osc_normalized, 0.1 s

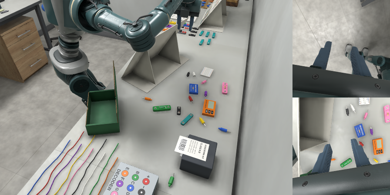R 388 -426 1131, 17 14 -98, 63 -78 0, 40. L 345 343 949, 15 1 -99, 0 -100 -1, 40. Base. Camera -260 -1111 1558, 40 62 -68, 84 -54 0

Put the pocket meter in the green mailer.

[-0.001, -0.025, -0.025, 0.000, 0.000, 0.000, 0.27, 0.000, 0.000, 0.000, 0.000, 0.000, 0.000, 0.27, 0.000, 0.000, 0.000]
